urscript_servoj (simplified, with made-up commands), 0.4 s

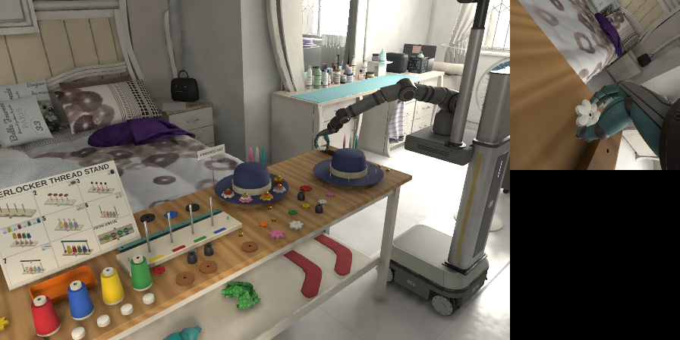R joints -63 68 -23 58 -12 32 59, 499 438 59, 0 0 -100, 99 13 0, 50, tips 13 7 105, 21 69 105, 5 70 105. Torso joints 549. Base. Camera -788 1922 784, 72 -57 -40, -63 -78 -2
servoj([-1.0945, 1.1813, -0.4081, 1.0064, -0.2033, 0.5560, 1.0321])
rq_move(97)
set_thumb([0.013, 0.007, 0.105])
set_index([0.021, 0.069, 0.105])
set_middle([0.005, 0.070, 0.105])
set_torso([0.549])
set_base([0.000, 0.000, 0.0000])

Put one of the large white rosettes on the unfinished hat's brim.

servoj([-1.0818, 0.9499, -0.3808, 1.0141, -0.1997, 0.7488, 0.9075])
rq_move(144)
set_thumb([0.014, 0.019, 0.104])
set_index([0.020, 0.063, 0.105])
set_middle([0.005, 0.062, 0.104])
